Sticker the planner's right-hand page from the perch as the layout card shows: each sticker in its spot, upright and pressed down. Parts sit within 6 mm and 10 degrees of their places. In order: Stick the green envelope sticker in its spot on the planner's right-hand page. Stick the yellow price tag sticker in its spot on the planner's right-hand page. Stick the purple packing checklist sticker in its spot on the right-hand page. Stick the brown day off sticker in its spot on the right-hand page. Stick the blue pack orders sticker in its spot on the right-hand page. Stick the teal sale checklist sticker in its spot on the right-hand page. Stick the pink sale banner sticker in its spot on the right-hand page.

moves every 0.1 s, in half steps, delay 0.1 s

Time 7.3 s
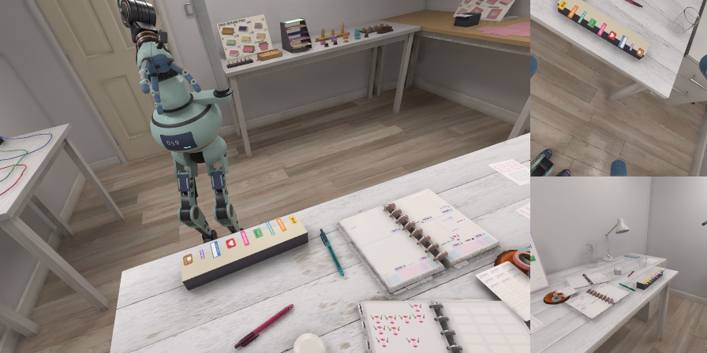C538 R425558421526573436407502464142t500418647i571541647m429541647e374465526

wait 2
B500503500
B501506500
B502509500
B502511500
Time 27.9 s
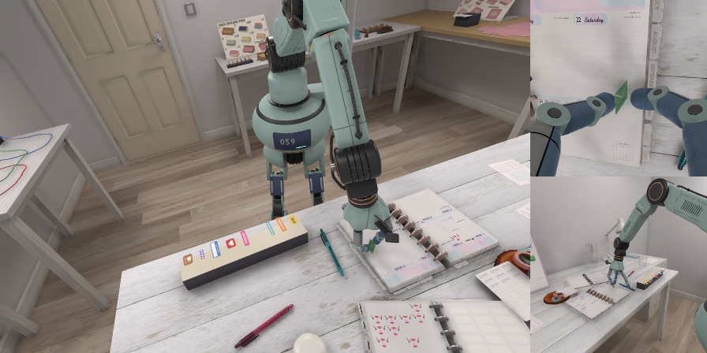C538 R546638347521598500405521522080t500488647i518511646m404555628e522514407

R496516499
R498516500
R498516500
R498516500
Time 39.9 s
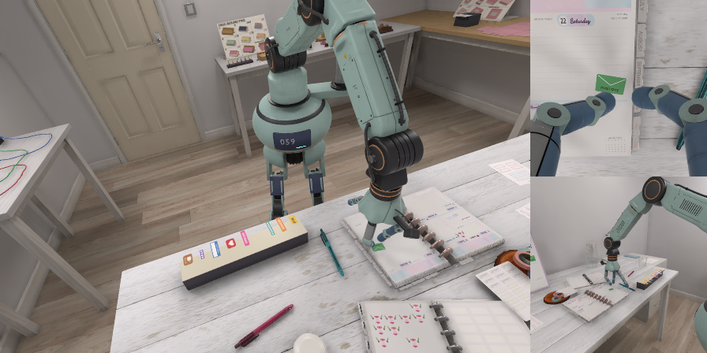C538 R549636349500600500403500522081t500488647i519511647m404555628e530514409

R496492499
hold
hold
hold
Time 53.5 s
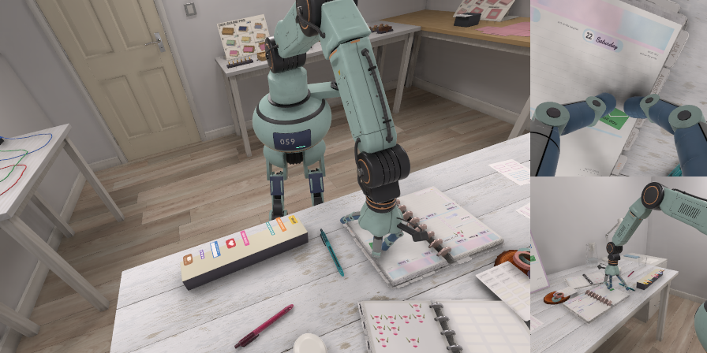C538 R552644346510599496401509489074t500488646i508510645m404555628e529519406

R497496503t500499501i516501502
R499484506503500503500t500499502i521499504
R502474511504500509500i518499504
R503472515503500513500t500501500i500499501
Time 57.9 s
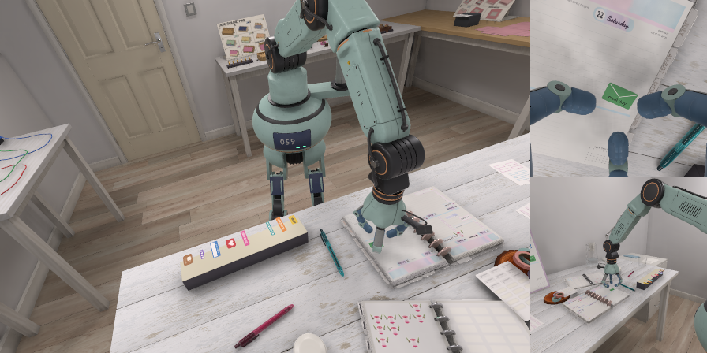C538 R552640350500600500401500490039t500471633i523514631m477513632e532516408

hold
R498512500
R498526500
R498530500
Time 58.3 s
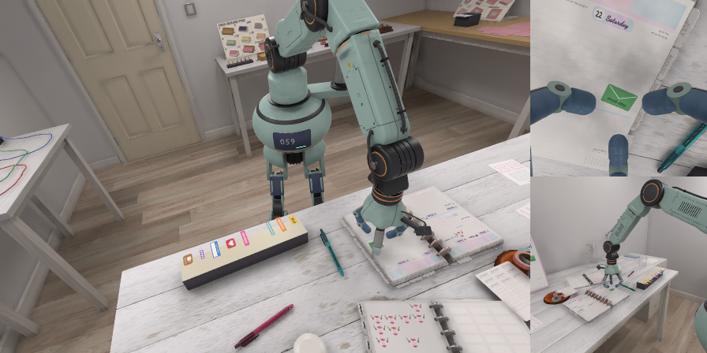C538 R552642350500600500401500490043t500471633i526515632m475514632e532517408

R498524500
R498516502
hold
hold
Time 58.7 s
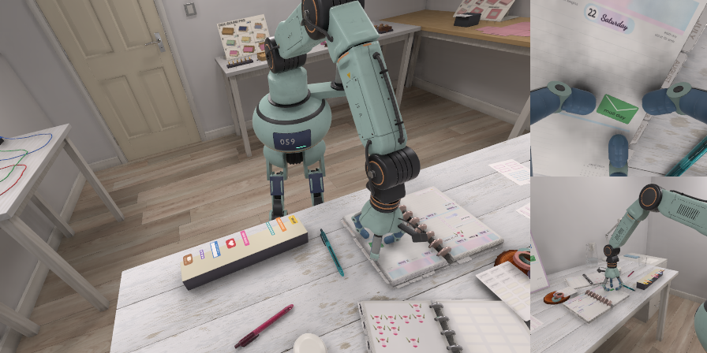C538 R551647350500600501401500490043t500471633i526515632m475514632e532520406

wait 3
R500502500
R500504500
R500504500
hold
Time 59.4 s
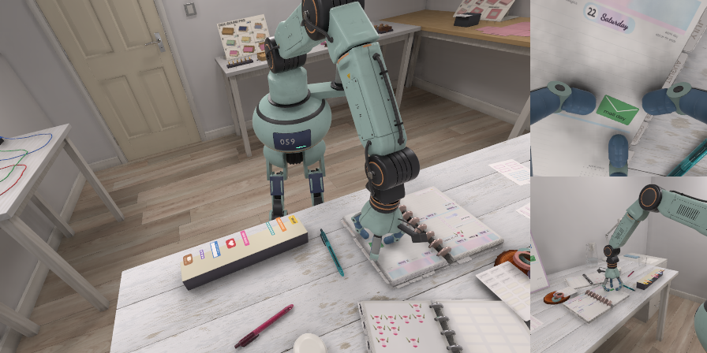C538 R551647350500600500401500490043t500471633i526515632m475514632e532521406

R500504500
hold
R500504500i500500501
hold
Rt500499500
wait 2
R502486500i500500502m500501501
R502470500500504500500
R503466503500512500500i500499500
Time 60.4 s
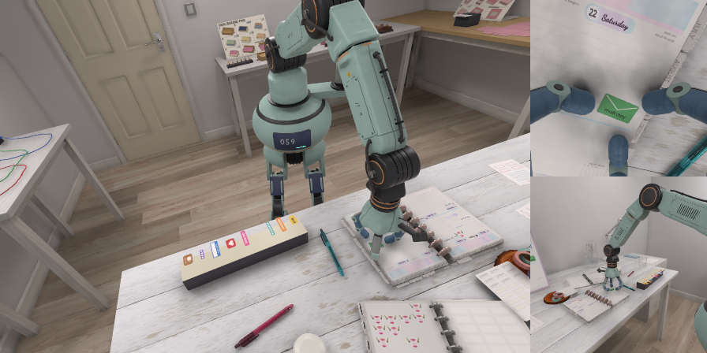C538 R551645350500600500401500490043t500470632i526515633m474515633e532520406

R503474507502520500500i500500499
R505480507500526502500
R505486507500528502500
R505486505500526500500
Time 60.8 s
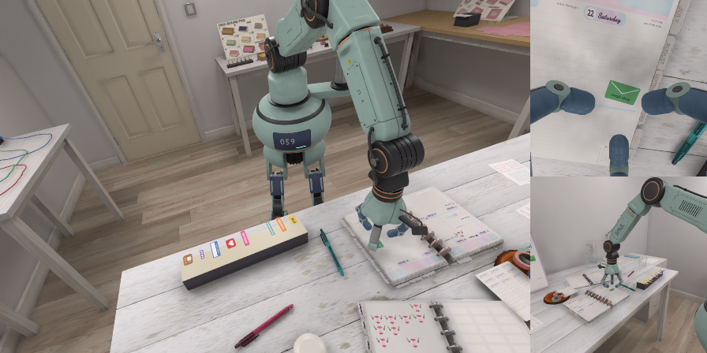C538 R552640351500600500400500506043t500470632i525515633m474515633e532515409

R505486505500524500500
R505488505500522500500
R505492505500516500500
R502496502500508500500
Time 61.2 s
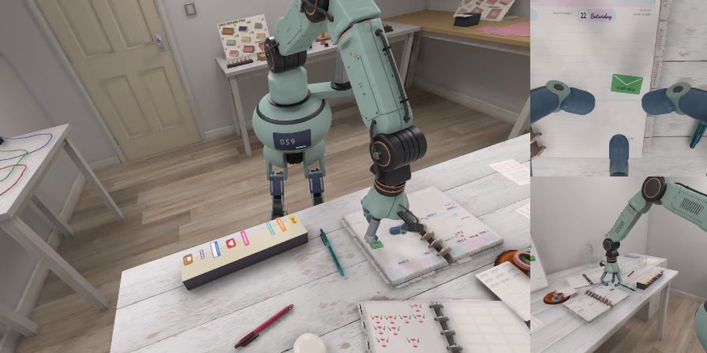C538 R553637352500600500403500523043t500470632i526515633m474515633e532513410

R500498500
R500500500
hold
Rt500508501i493496503m506496503
Rt500512506m492504505
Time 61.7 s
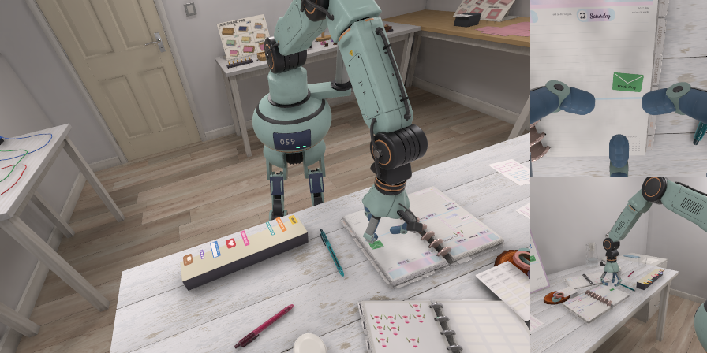C538 R553637353500600500403500525043t500470633i525515633m475515633e532512410

Rt500512505i493496503m489506505
Rt500514502i492496502m483510504
Rt500517498i492495502m483510502
Rt500513498i493496502m482510501
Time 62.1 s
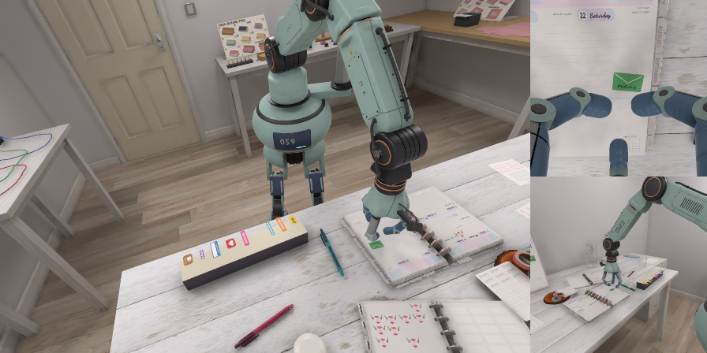C538 R553637353500600500403500525034t500487637i516510637m462522640e532512410

Rt500506500i497498503m482510500
Ri500500504m482510498
Ri503501504m486508498
Rt500500501i504502504m489507498
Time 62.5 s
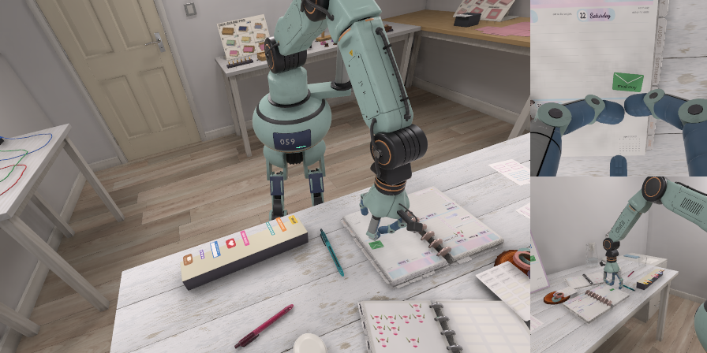C538 R553637353500600500403500525042t500496637i513508641m441534640e532512410

Rt500499502i504503505m492505500
Rt500498503i503502504m493504500
Rt500497505i502501502m494504500
Rt500502503m506496506
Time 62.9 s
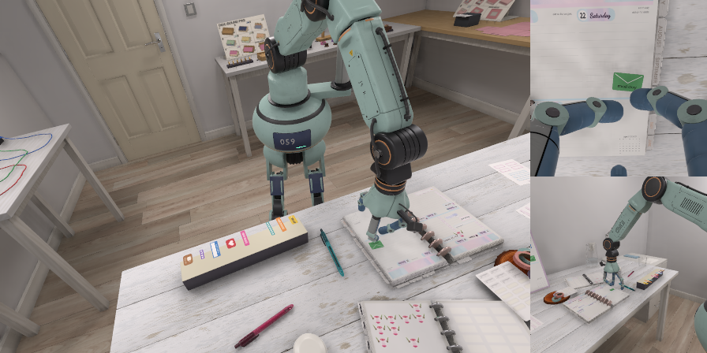C538 R553637353500600500403500525055t500495640i518510647m430541639e532512410

Rt500495505m501499504
Rt500494504m491505497
Rm486508494
Rm487507494
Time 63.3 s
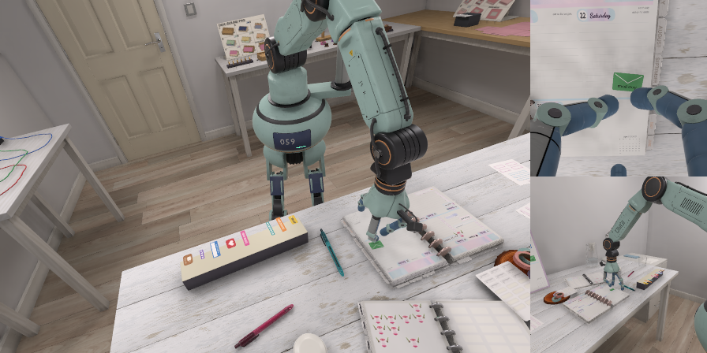C538 R553637353500600500403500525062t500490646i518510647m426543640e532512410

Rt500499501m491505496
Rm493504496
Rm493504496
Rm494504496
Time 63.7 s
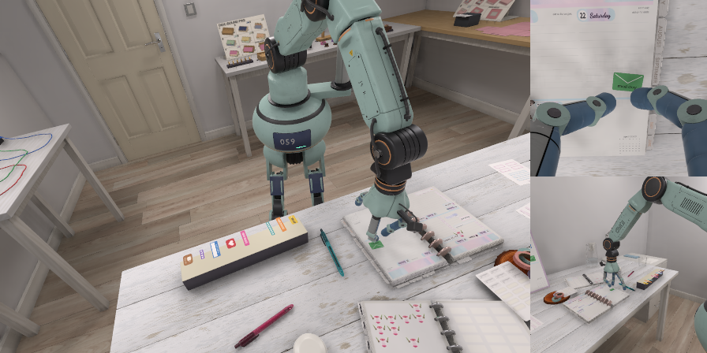C538 R553637353500600500403500525072t500488647i518510647m413550635e532512410

Rm494503496
Rm495503496
Rm495503496
Rm495503496
R500500500500502502500
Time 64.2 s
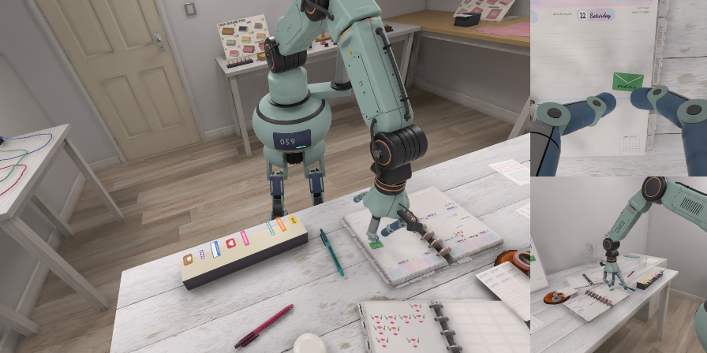C538 R553637353500600500403500525078t500488647i518510647m406554630e532512410

R495504497501508506500
R489510495500514510500
R485514495499518514500
R483516494497520516500
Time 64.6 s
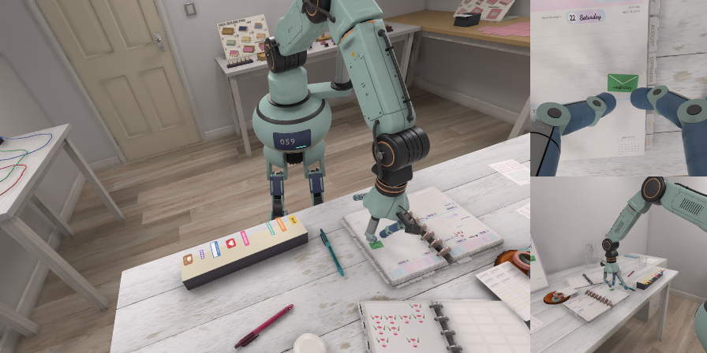C538 R552638352496600500405496531081t500488647i518510647m402556627e533514410

R483516492496522518500
R485514493494520517500
R489518495495514511500
R494520499498508508500
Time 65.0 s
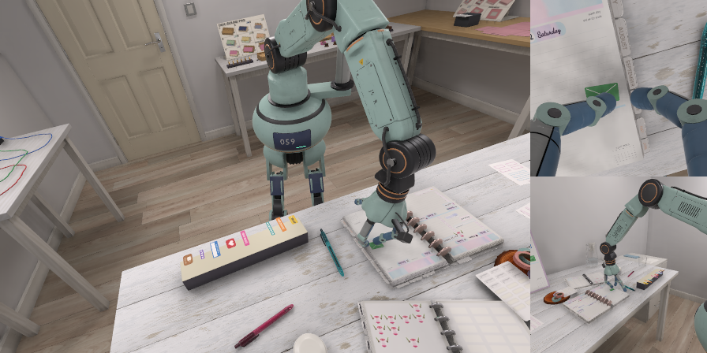C538 R548641351484599499412486545081t500488647i518510647m402556627e535518408

R504516501499504504500
R514510503
R519508506t500495502
R521506507t500489504
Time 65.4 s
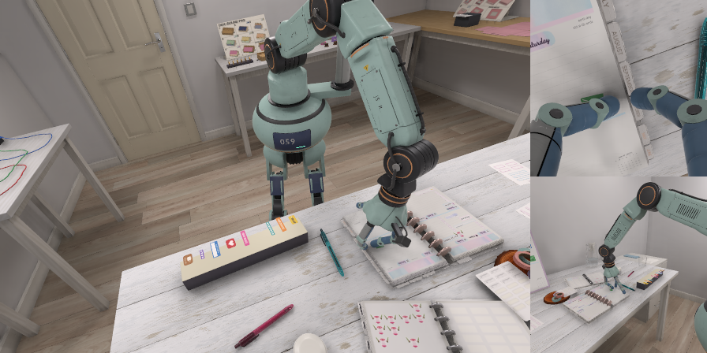C538 R549644350481598499414484549078t500493645i518510647m402556627e537520408

R516506503t500484506
Rt500480508
Rt500477509
Rt500475509
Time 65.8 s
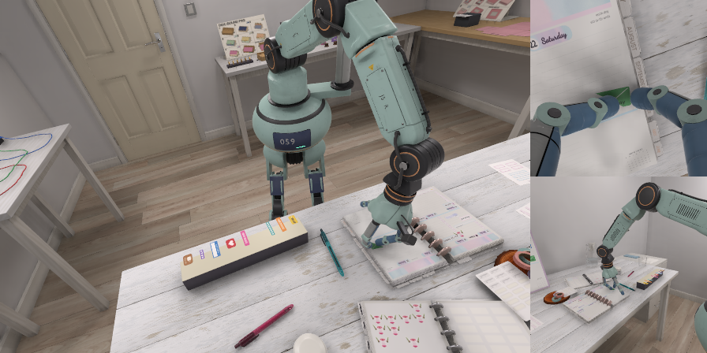C538 R551644351481598499415484549079t500491645i518510647m402556627e538521408

R502506498t500474508
R502488500500496500500
R498468502498490498500t500479506
R488458508495474495500t500496501
